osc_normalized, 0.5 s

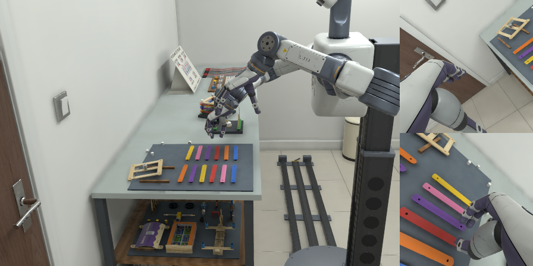R 531 -104 83, 0 0 -100, 100 10 0, 24, tips 15 28 124, 24 66 126, 6 67 125, -10 40 66, -21 39 60. L 374 388 368, 0 0 -100, -100 0 0, 96, tips 15 12 123, 21 -106 124, 4 -106 125, -13 -107 122, -28 -104 102. Base. Camera 236 1556 761, 20 -91 -37, -98 -20 -6

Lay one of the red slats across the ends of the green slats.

[-0.039, 0.219, -0.171, 0.012, 0.007, -0.014, 0.50, 0.000, 0.000, 0.000, 0.000, 0.000, 0.000, 0.000, 0.000, 0.000, 0.000, 0.000, 0.000, 0.000, 0.000, 0.000, 0.000, 0.000, 0.000, 0.000, 0.000, 0.000, -1.00, 0.000, 0.000, 0.000, 0.000, 0.000, 0.000, 0.000, 0.000, 0.000, 0.000, 0.000, 0.000, 0.000, 0.000, 0.000, 0.000, 0.000, 0.000]
